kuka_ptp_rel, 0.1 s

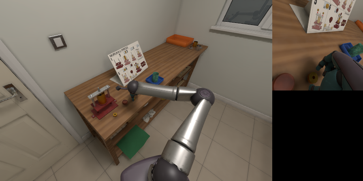R joints 50 73 88 106 -110 75 80, 591 2 29, 0 0 -100, 95 -32 0, 25, tips 15 19 124, 15 74 126, 6 44 74, -10 40 66, -21 39 60. Torso joints 618. Base. Camera 22 131 649, 70 -19 -68, -26 -97 0

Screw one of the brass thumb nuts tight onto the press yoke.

PTP_REL {A1 -0.01, A2 0.28, A3 0.08, A4 0.02, A5 -0.25, A6 0.16, A7 -0.01}
GRIP(24.8)
